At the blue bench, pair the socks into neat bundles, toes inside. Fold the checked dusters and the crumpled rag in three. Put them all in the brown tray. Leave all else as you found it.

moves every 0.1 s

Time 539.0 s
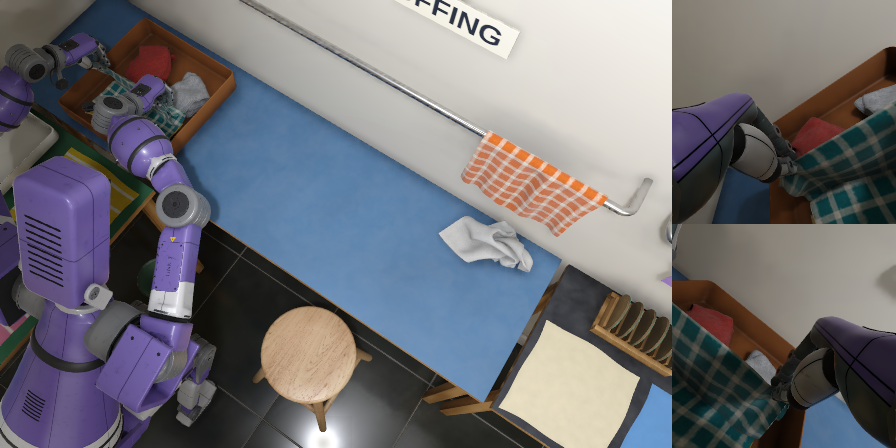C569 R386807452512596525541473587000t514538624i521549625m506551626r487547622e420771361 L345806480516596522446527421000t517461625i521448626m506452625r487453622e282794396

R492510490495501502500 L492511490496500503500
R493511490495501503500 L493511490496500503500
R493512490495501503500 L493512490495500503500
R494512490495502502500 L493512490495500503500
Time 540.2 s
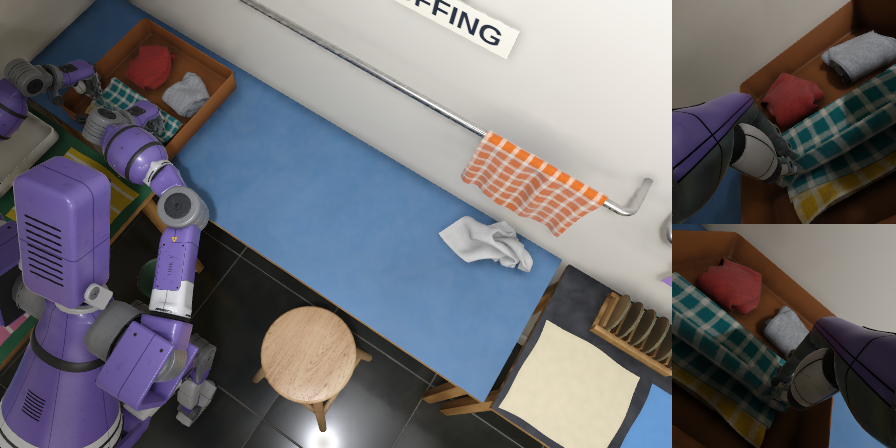C569 R377820440503600505547494588000t514538624i521549625m506551626r487547622e418777362 L336821468504600505444506418000t517461625i521448626m506452625r487453622e275794390

R495512492497501502500e500502501 L495512492497500502500
R496511493497501501500 L495511493498500502500
R497509494498501501500 L496509494498500501500
R497507496498501501500 L497507497498500501500
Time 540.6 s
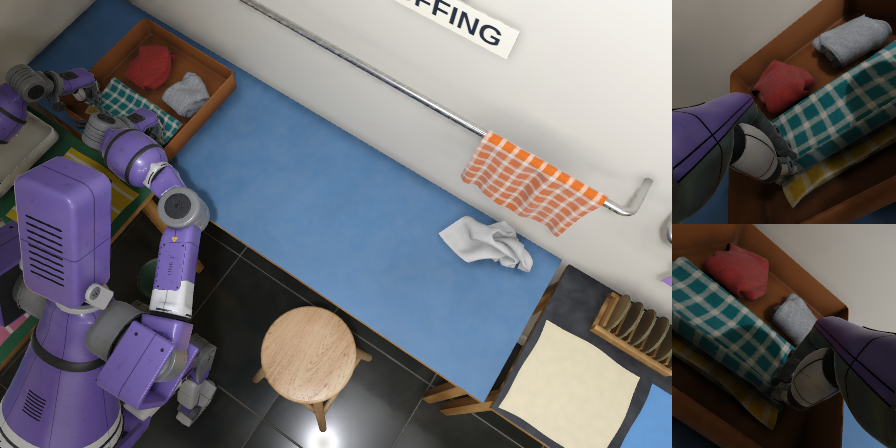C569 R375825437501600501549499587000t514538624i521549625m506551626r487547622e418779362 L334825465501600501444501417000t517461625i521448626m506452625r487453622e273794389

R499504498 L498504498
hold
hold
hold
hold
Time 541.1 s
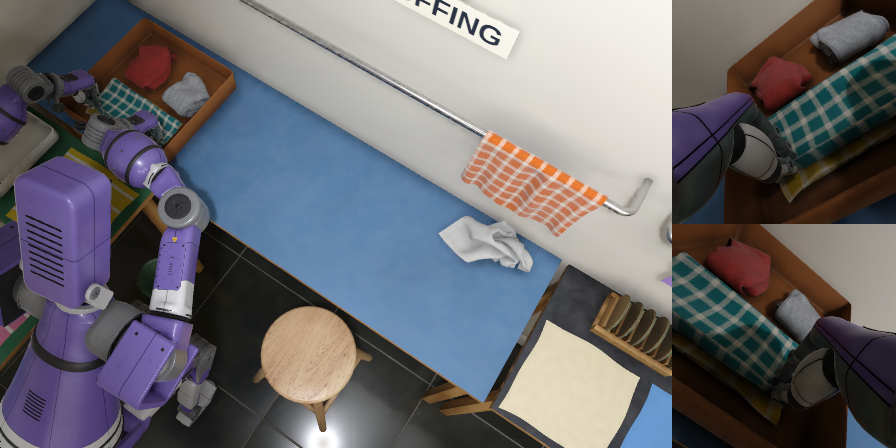C569 R375827436500600500549500587000t514538624i521549625m506551626r487547622e418779362 L334827464500600500444500417000t517461625i521448626m506452625r487453622e273794388

Rt506537480 L501500501t504461479i497525488m500512494
R501500501t504526488i498487494m499494495r500506501 L501500502t502473486i498516492m499504496r500495501
R501500502t502504497i499505499m498509499r500513501 L501500502t500496496i499498498m499489500r500489500
R501500502t501488500i500516501m498517500r500521500 L501500502t499513500i499485500m500481502r499481500
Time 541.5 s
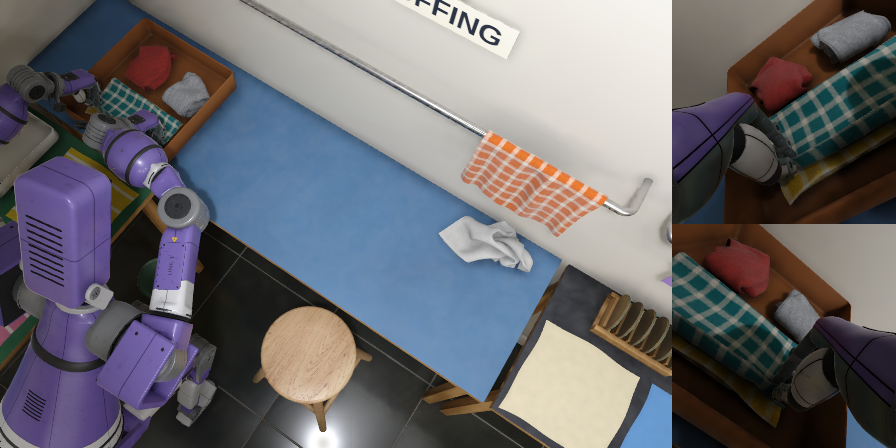C569 R375827436500600500549500587000t514539623i520553625m504556625r487555623e418779362 L334827465500600500444500417000t516460623i521446626m504447624r487446622e274795389

Rt502484500i501519499m499514499 Lt498517500i499483499m501484500r500486500
R501500501t501483502i500517500m500512500 L501500501t499518501i500484499m501486500r501491499
R501500502t500493501i500507500m500505500r500504499 L501500501t499508501i500493500m500493500r501494500e501496502
R501500502m500502500 L502500502t500502500i500499500
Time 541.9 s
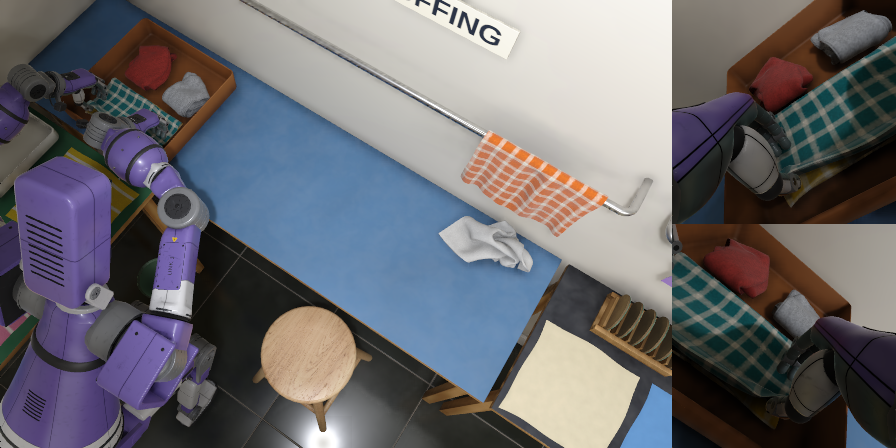C569 R375827437500600499549501587032t515523625i521570625m504570625r487569621e418779362 L334827465500600499444500417032t515477624i521429625m504431625r488432622e274794389

R501500502i500499500r500501500 L501499502t500499500
L501500502500501500500i500501500r500499500
R501500501 L501500502
R501500501
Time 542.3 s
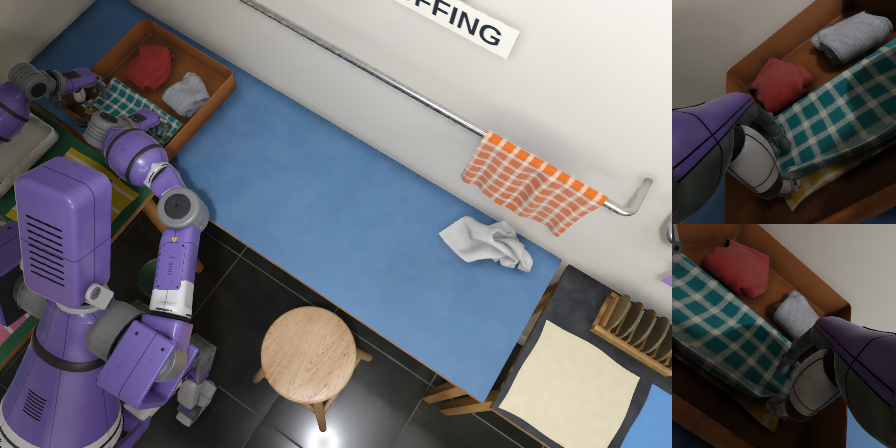C569 R376827437500600500549500587031t515524625i521569625m504570625r487570622e418780362 L335827466500600499443500418031t515476624i521430625m504430625r488430622e275794390

R501500501501500500500
R500500501
hold
L500500500
hold
R500496500 L500496500
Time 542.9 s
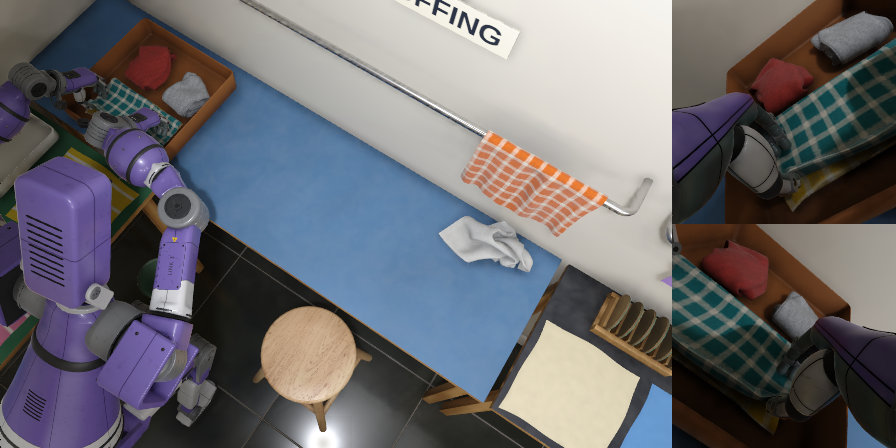C569 R376827438500600500549500587031t515524625i521569625m504570625r487570622e418780362 L335827466500600499443500418031t515476624i521430625m504430625r488430622e275794390

R500491500500500499500 L500491500501500500500
R501485500 L500485501
R501481500501499499500 L501481501502499500500
R502478502502499499500 L502478502502499499500
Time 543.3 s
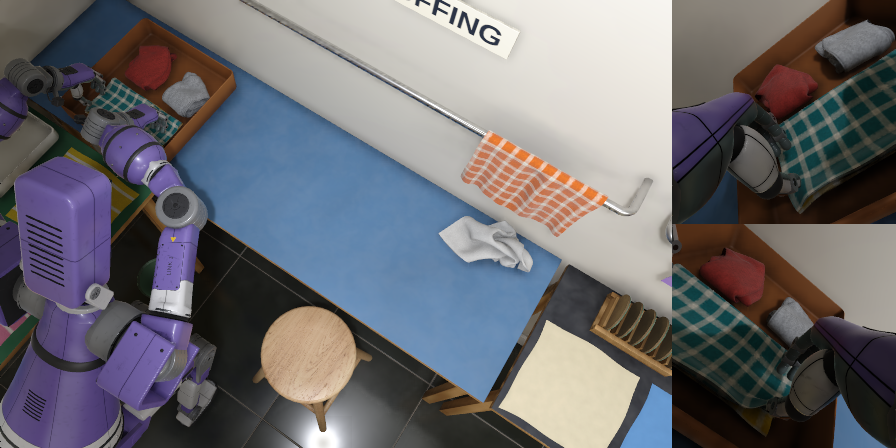C569 R376821438501600501549499587031t515524625i521569625m504570625r487570622e418777362 L335821466500600501443501418031t515476624i521430625m504430625r488430622e275793391

R503477504502500499500 L503478503502500499500
R504479505502500499500 L504478506502500498500
R506478506503500498500 L506478507503500498500
R507479506503500498500e500486497 L507478507503500498500
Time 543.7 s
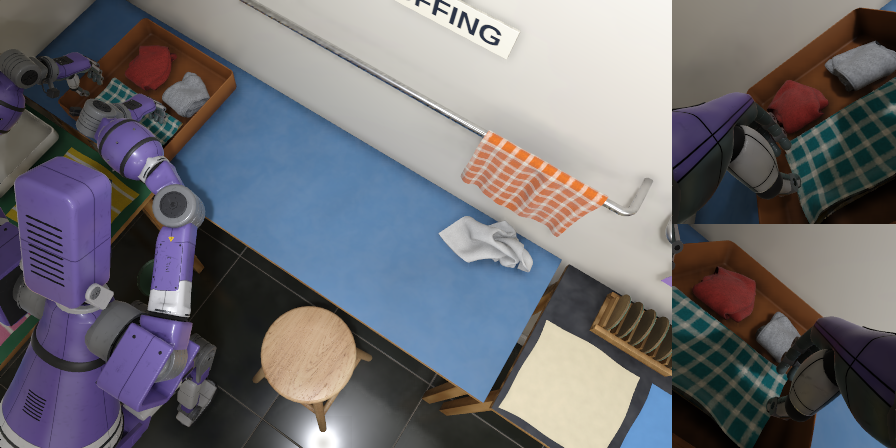C569 R378812440503600504549495587031t515524625i521569625m504570625r487570622e417773361 L337812468503600504444505418031t515476624i521430625m504430625r488430622e278792393

R507479506504500498500 L507479506503500498500
R507480506504500498500 L507480505504500498500
R507482505504500498500 L506482505504500498500
R506485504503500498500 L506486504503500498500
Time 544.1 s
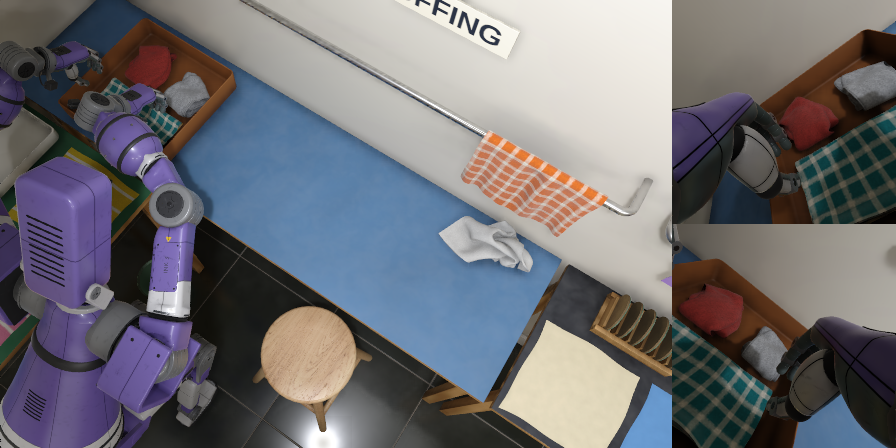C569 R381804442506599510548489587031t515524625i521569625m504570625r487570622e417768360 L340804471506599509444511418031t515476624i521430625m504430625r488430622e281792395

R504488504 L504488503502500498500
R502492502501500499500 L503492502
hold
hold
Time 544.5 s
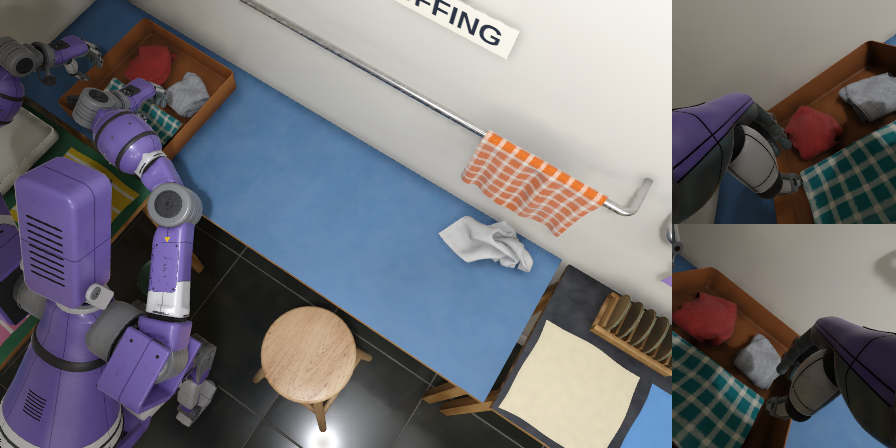C569 R382800443507599511548486587031t515524625i521569625m504570625r487570622e417766360 L341800472507599511444513418031t515476624i521430625m504430625r488430622e282791396

hold
R502500500501501500500 L500500500501500500500t500501500i500499500m500499500r500499500
R509498496502501499500t500495499i500506500m500506500r500506500 L504498499502500499500t500507500i500493500m500493500r500493500
R519495492503502498500t500489499i500512500m500511500r500512500 L508495498503499498500t500512500i500488500m500488500r500488500
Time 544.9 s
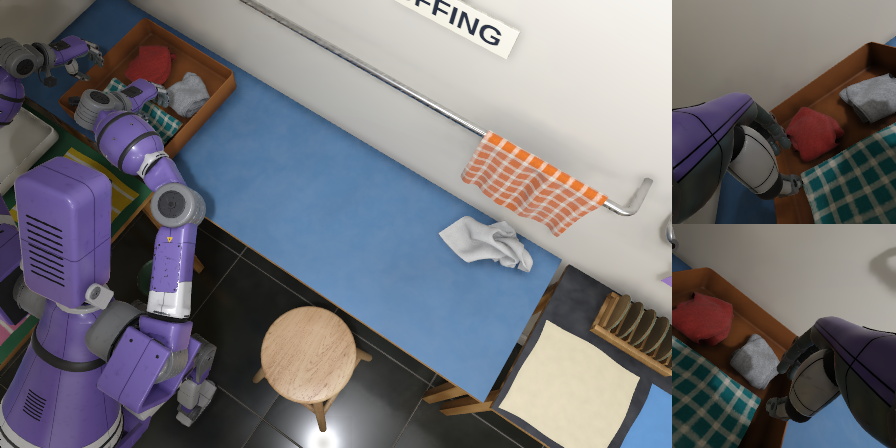C569 R384800442508599513549484586036t515521624i521572625m504573625r487573622e419766360 L342800472508599513444515418038t515479624i521427625m504427625r487426622e282791396

R531492487505502497500t500484500i500516500m500516500r500513500 L513492497505499497500t500516500i500484500m500484500r500484500
R538490484506503496500t500482500i500517500m500517500r500516500e541490488 L516491496507499496500t500518500i500483500m500483500r500484500
R541490482506504496500t500482500i500517500m500518500r500517500e540489486 L518490496508499495500t500518500i500483500m500482500r500483500
R541489481506504495500t500485500i500512500m500515500r500517500e539492484 L519490495508499495500t500515500i500488500m500486500r500486500
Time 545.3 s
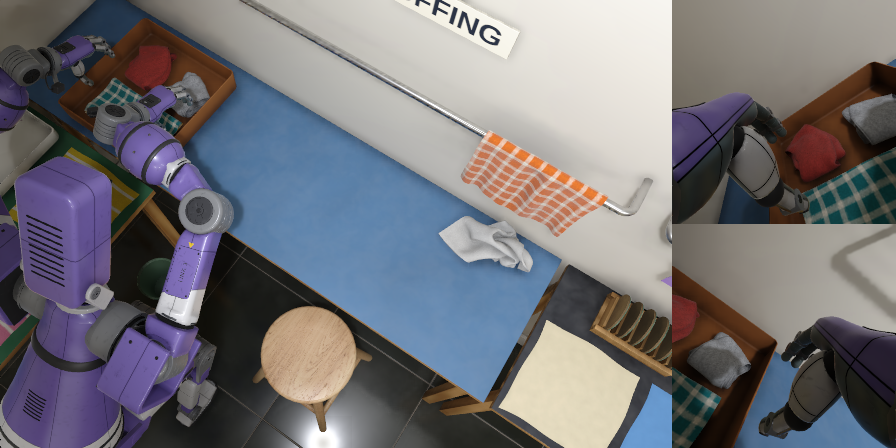C569 R398796437514597521551475582074t515503624i521591626m504591625r487590622e435763355 L348797471513597521446525419075t515498624i521408626m504408626r487408622e281792396

R541490480506504495500i500509500e537492482 L518490495507499495500i500492500
R541491480506504496500 L518491495507499495500
R540491479506504496500 L518490496507499495500
R539490479506504496500 L519490495508499495500
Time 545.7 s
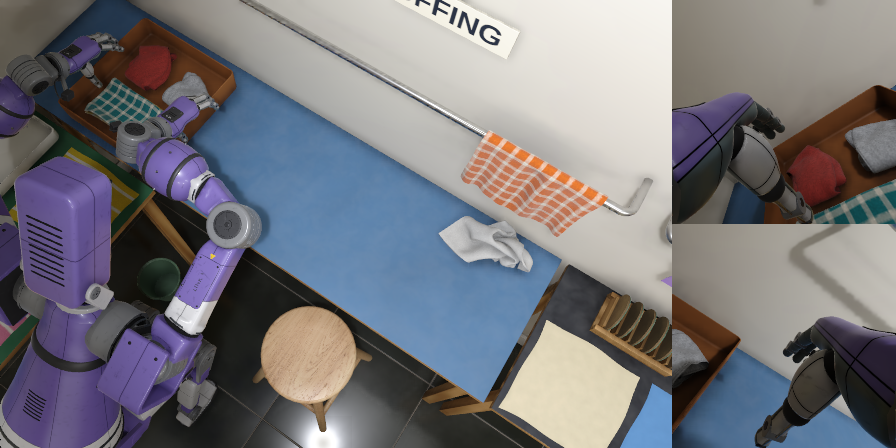C569 R417792428522593530554463576092t515493625i521601626m504600625r487601622e450761347 L357792469520592533450538422093t515507624i521400626m504400626r487400622e281792396

R539491478506504495500e530494476 L520491495508499495500
R538491478506504495500 L519492495507499495500
R537491476506504495500 L519492495507499495500
R536492475506504496500 L519491495507498495500
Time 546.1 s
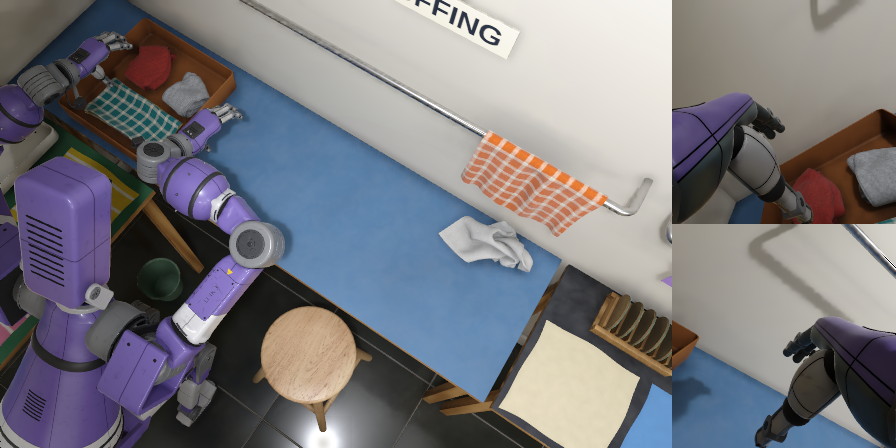C569 R433788418530588537555452569092t515493625i521601626m504600625r487601622e462759337 L365788467526587543455550426093t515507624i521400626m504400626r487400622e283794396

R536493474506504496500e526499471 L520491494508498496500e506502504
R535493474506504495500e523498470 L520492494508499496500
R534492474505505494500e522500470 L519492494507499496500
R534492473504505494500e520502470 L520493494507499496500
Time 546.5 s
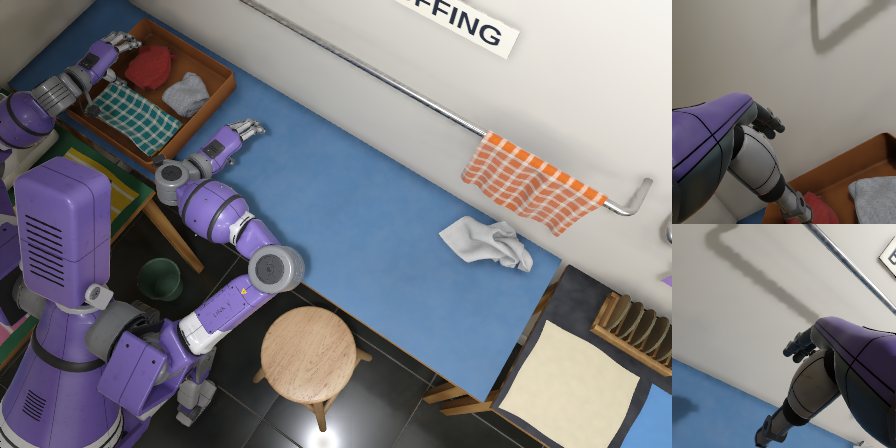C569 R448784407539582542555443561092t515493625i521601626m504600625r487601622e473759324 L373784465530580552460560431093t515507624i521400626m504400626r487400622e286795398

R533493473504505495500e518501469 L521492494508498496500
R534493472505506495500e517502468 L521492494508498496500
R534493472505506494500e516504467 L520493493507498496500
R534494472504506494500e515507467 L521493493507499496500
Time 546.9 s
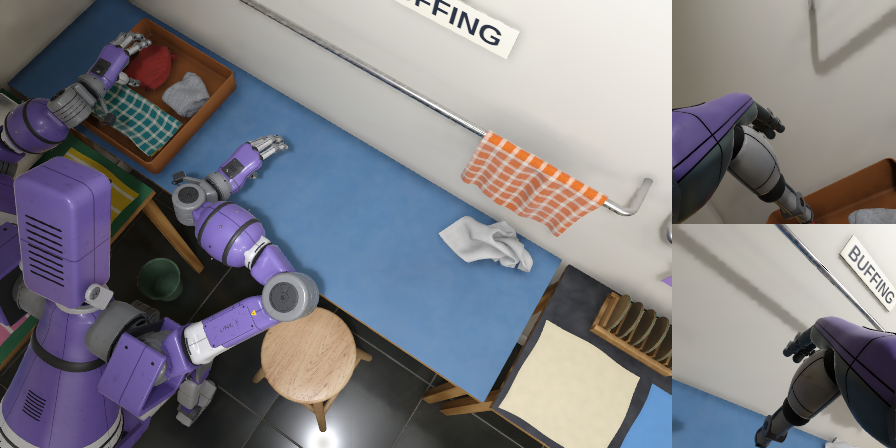C569 R462781396548575545554434552092t515493625i521601626m504600625r487601622e480761311 L382780463533572561466569437093t515507624i521400626m504400626r487400622e292798401

R533494472504505494500e515509464 L521493493508499496500
R533493471504505495500e514516465 L521492494508498496500
R534494470505506494500 L522493493508498496500
R534495470505506494500 L523492493507498496500
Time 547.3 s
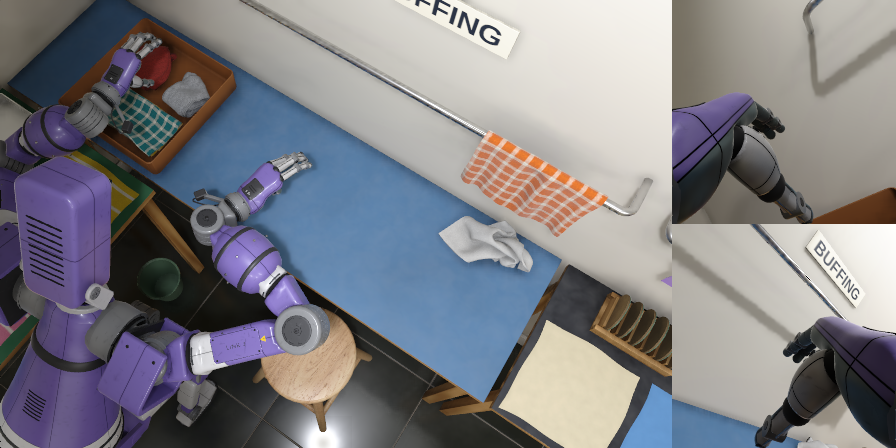C569 R476778384557568545552427544092t515493625i521601626m504600625r487601622e485766296 L391777460535563570471578444093t515507624i521400626m504400626r487400622e299801404

R533495470504505494500 L522493493507498497500
R534494469504505495500e505521461 L522493492508498497500
R533494468505506495500e503520460 L522493492508498496500
R532495468505506494500e500517459 L523494492508499496500
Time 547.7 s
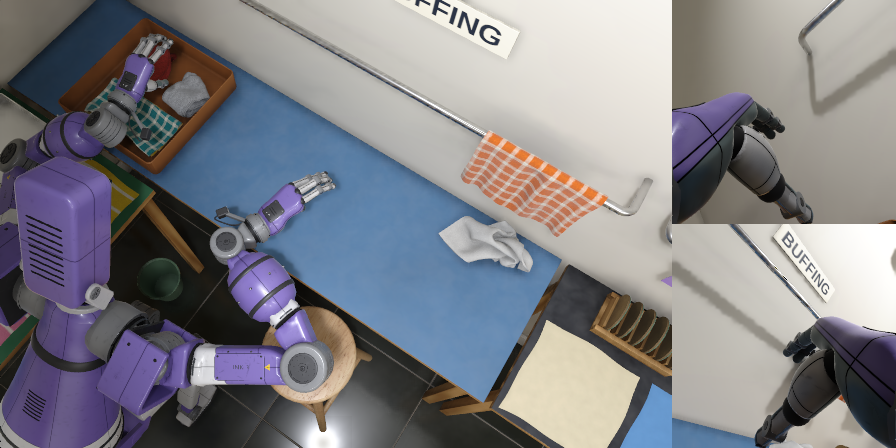C569 R490775371566561545550420535092t515493625i521601626m504600625r487601622e488774279 L400774457536553577477585452093t515507624i521400626m504400626r487400622e309805406

R530495470505505494500 L522494493507499496500
R526496473504504495500 L519495493506499497500
R520497478503504497500 L515497495505499498500e515502502
R515498483502503497500 L511497496504499498500
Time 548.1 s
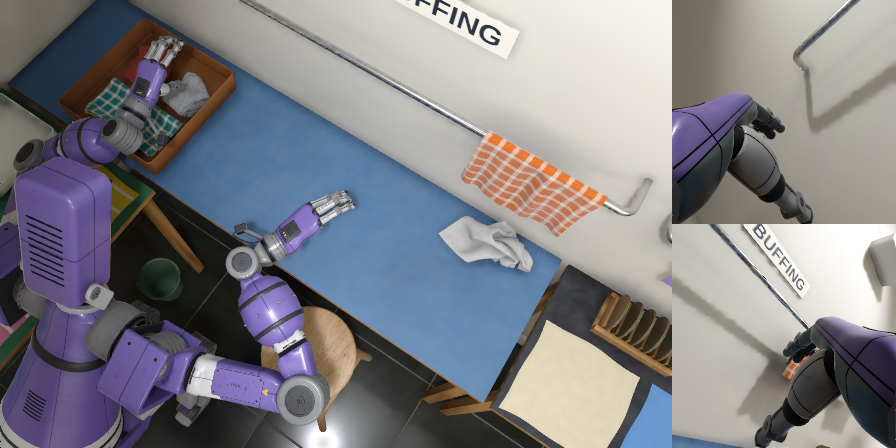C569 R500774360572554544546416528092t515493625i521601626m504600625r487601622e486780265 L407771455537545581481589459093t515507624i521400626m504400626r487400622e317807407

R509499491 L506498498
hold
L500500500
R499500500
B499499500
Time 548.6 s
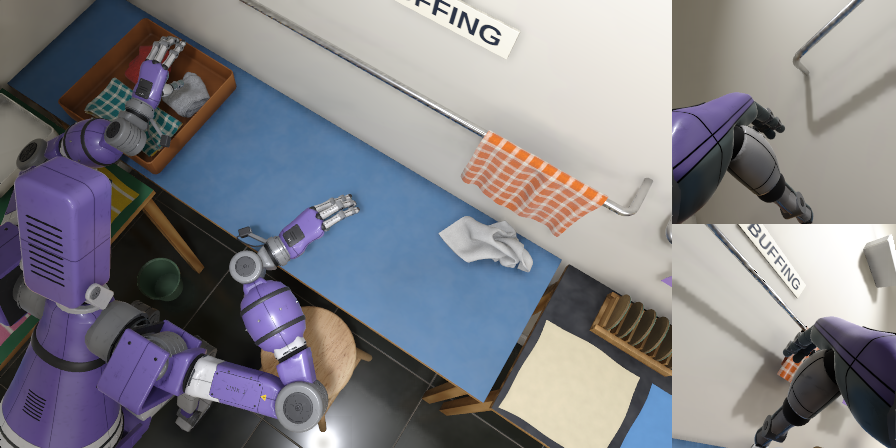C569 R502773359573553544545415527092t515493625i521601626m504600625r487601622e485781262 L408771454537544582482590460093t515507624i521400626m504400626r487400622e318807407

B491495500
B478488500
B466482500
B461479500
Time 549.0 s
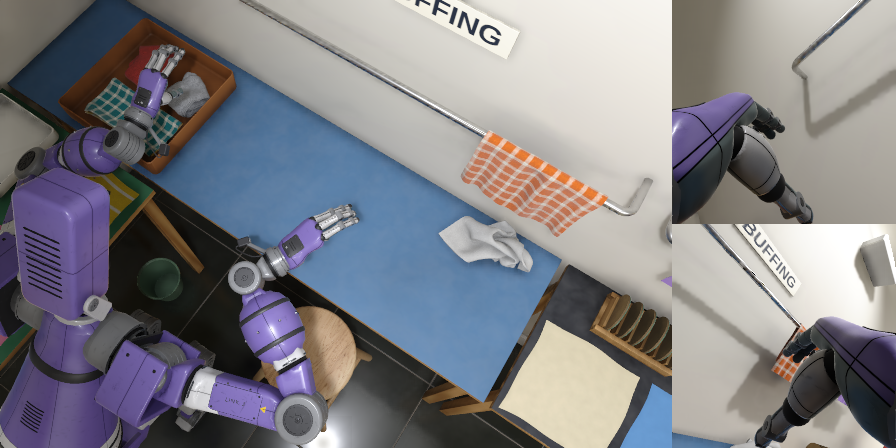C569 R502773350573553543545415527092t515493625i521601626m504600625r487601622e485781253 L408771446537544582482590460093t515507624i521400626m504400626r487400622e318807399

B465482500
B478488500
B492494500
B497493500
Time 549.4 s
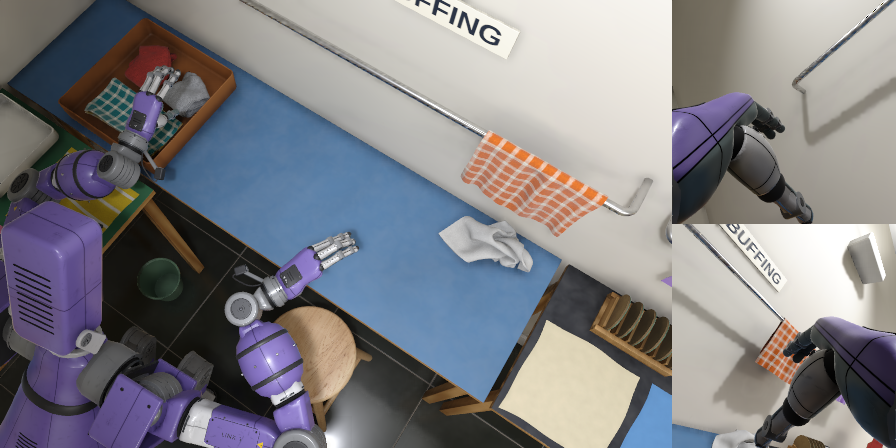C569 R501773338573553544545415527092t515493625i521601626m504600625r487601622e485781241 L408770433537544582482590460093t515507624i521400626m504400626r487400622e318807387

L501502502500500500500 B494486500
B488478500
B483471500
R501500499 B480467500
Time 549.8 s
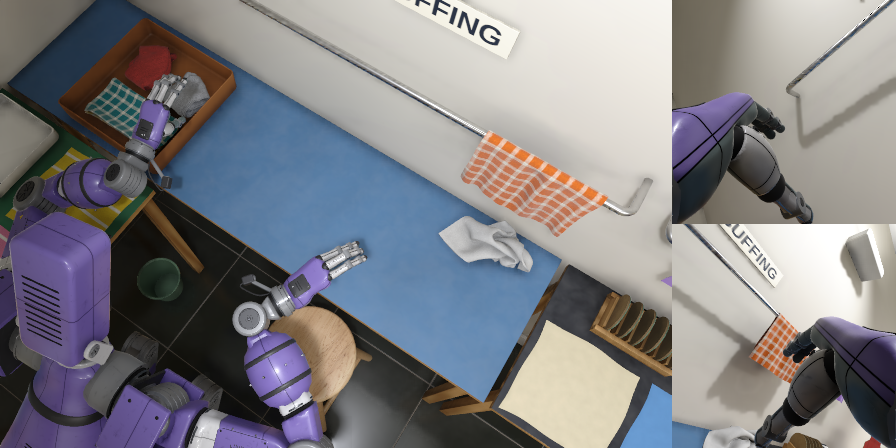C569 R506773331573553543545415527092t515493625i521601626m504600625r487601622e490781234 L413771426537544582482590460093t515507624i521400626m504400626r487400622e323808379

B480467500
B481469500
B484473499
B488479499
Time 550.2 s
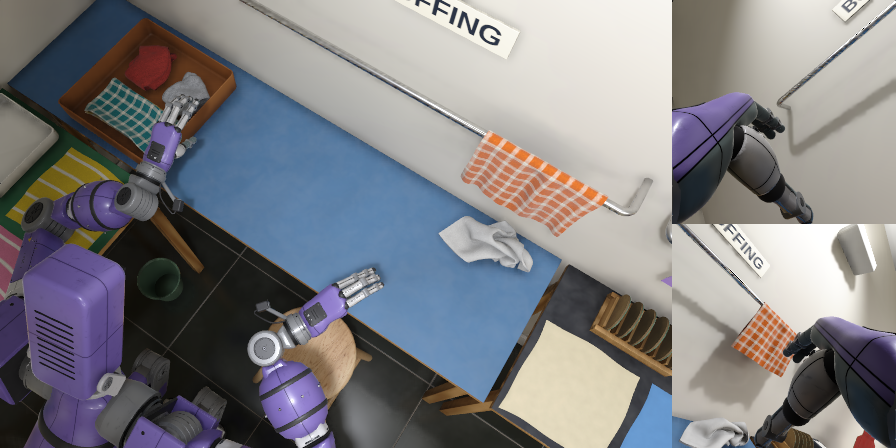C569 R514773317573553544546415527092t515493625i521601626m504600625r487601622e497781221 L420771413537544582482590460093t515507624i521400626m504400626r487400622e330808366

B493486500
hold
B499496500
B499491500
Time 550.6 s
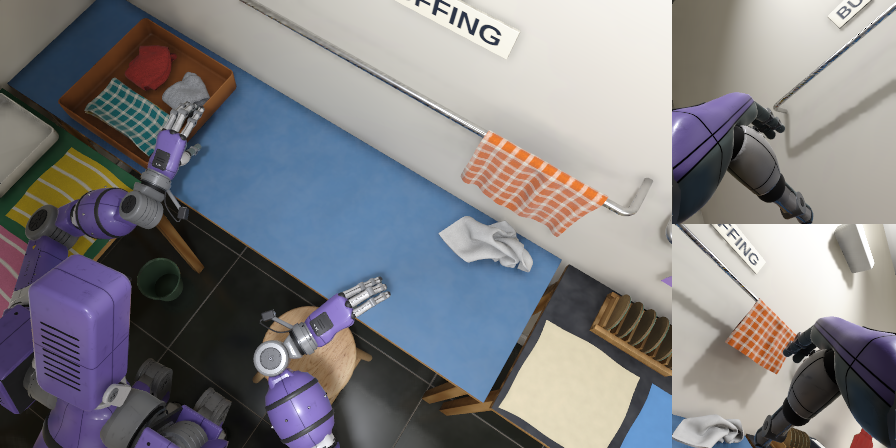C569 R516773314573553543545415527092t515493625i521601626m504600625r487601622e500781217 L423771410537544582482590460093t515507624i521400626m504400626r487400622e333808363

B499482500
B498475500
B498470500
B497467500
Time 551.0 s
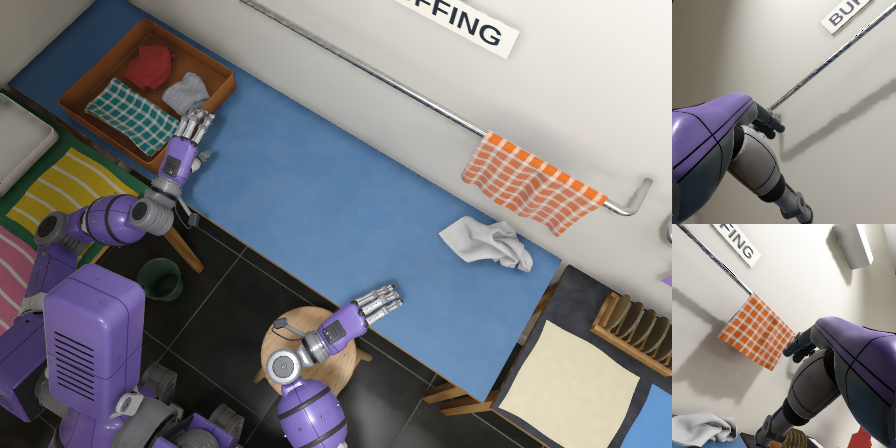C569 R524773309573553543545415527092t515493625i521601626m504600625r487601622e507781212 L430771405537544582482590460093t515507624i521400626m504400626r487400622e340808358

B497464500
B497464500
B498465500
B498468500
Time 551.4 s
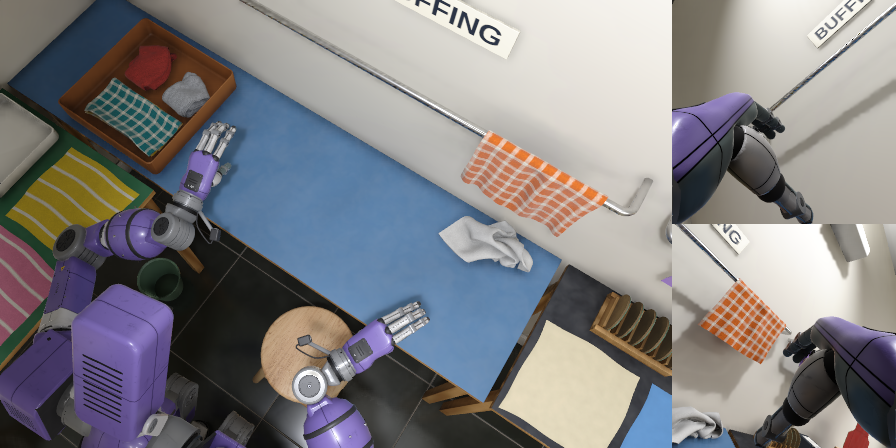C569 R535773301573553543546415527092t515493625i521601626m504600625r487601622e520781204 L441771397537544582482590460093t515507624i521400626m504400626r487400622e353808349

B498473500
B498478500
B499484500
L499500501 B499491500
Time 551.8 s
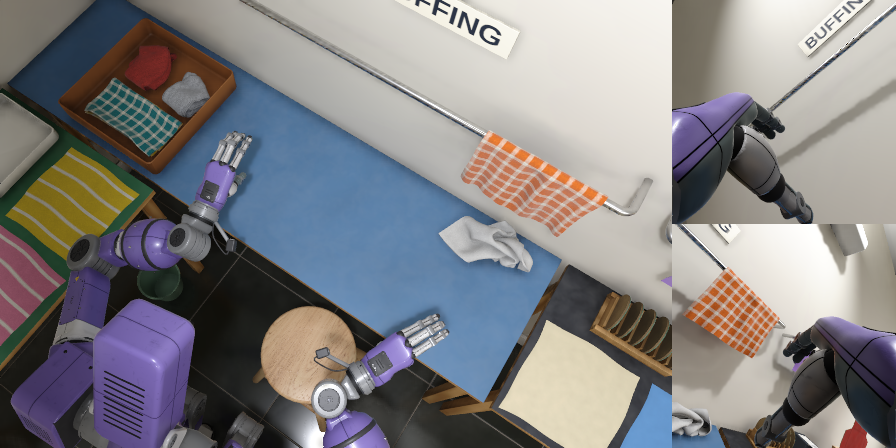C569 R544773295573553544546415527092t515493625i521601626m504600625r487601622e528781198 L450771391537544582482590460093t515507624i521400626m504400626r487400622e361808344

B499496503
B499495513
B499490528
B498483544
